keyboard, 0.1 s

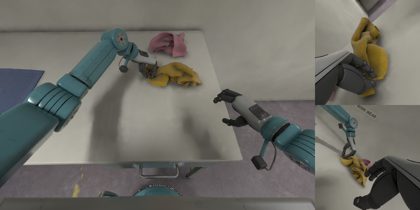R 212 413 245, -25 85 45, -36 -52 78, 55, tips 15 12 124, 21 82 125, 4 82 126. L -41 488 478, -1 100 5, -93 1 -36, 0, tips 19 -40 123, 28 -53 124, 4 -55 124. Base. Head 0 57. Camera 1306, 0 84 54, 100 0 0

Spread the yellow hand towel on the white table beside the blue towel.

R> r1 w2 x1 L> r12 s1 q1 thumb 0 -1 0
